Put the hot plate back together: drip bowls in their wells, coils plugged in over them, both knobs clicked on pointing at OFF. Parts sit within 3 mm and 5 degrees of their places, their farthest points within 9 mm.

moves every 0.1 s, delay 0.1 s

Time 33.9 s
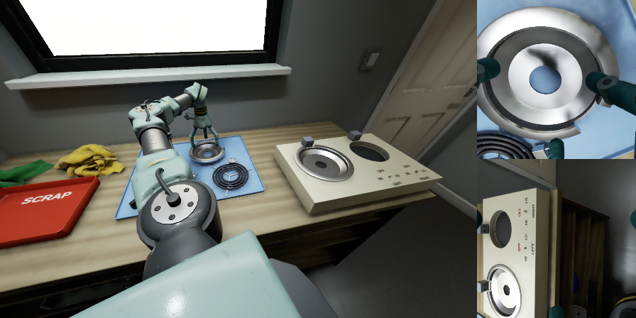C540 R672557291528575560470566431142t500418647i571541647m429541647e616534200 L458618426500600500489500599098t500540647i557467647m443467647e434557359 E564540

L502522498
L501516498
L500510498
L500504498
hold
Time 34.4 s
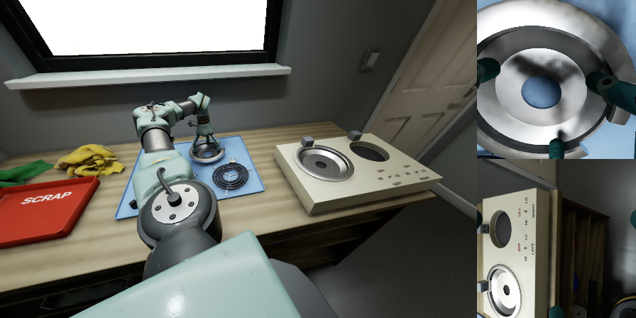C540 R672557291528575560470566431142t500418647i571541647m429541647e616534200 L459627426500600500493500600098t500540647i557467647m443467647e435558360 E564540

hold
hold
L500499495501501500500
L500499492
L499499493501501499500
hold
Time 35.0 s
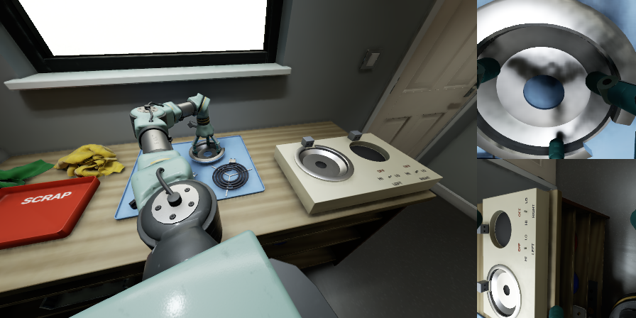C540 R672557291528575560470566431142t500418647i571541647m429541647e616534200 L459628425500600500494500600098t500540647i557467647m443467647e434558359 E564540

hold
L500498498
hold
Lt500511500i506496501m494497501
Lt500518500i505497501m495497501
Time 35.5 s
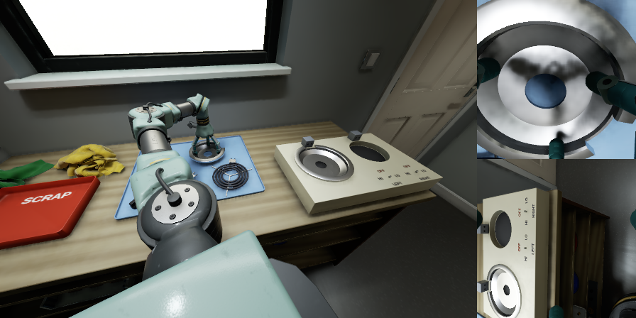C540 R672557291528575560470566431142t500418647i571541647m429541647e616534200 L459628425501600501494499600099t500540647i557467647m443467647e433558359 E564540

Li505497501m495497501
Li507497500m494497501
Lt500509500i508496499m493496500
Lt500513499i512495497m490494498
Lt500516498i516492495m484490494
